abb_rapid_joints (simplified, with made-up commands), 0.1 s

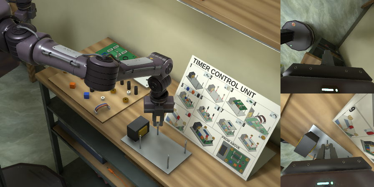R joints 94 86 -118 85 -66 2 51, 372 -557 76, 0 0 -100, 61 -79 0, 15. L joints 110 49 -128 107 -64 6 -108, 454 250 137, 0 -1 -100, 96 29 0, 0. Torso joints 762. Base. Camera -636 -1239 1307, 59 45 -66, 61 -80 0
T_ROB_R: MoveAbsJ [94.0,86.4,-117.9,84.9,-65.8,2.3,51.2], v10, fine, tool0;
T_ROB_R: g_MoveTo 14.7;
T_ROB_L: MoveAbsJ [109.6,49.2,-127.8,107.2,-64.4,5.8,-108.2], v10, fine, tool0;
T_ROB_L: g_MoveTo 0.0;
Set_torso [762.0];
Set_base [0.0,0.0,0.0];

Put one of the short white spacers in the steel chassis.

T_ROB_R: MoveAbsJ [93.4,86.0,-118.1,84.5,-65.0,2.5,51.3], v30, fine, tool0;
T_ROB_R: g_MoveTo 0.1;
T_ROB_L: g_MoveTo 0.1;
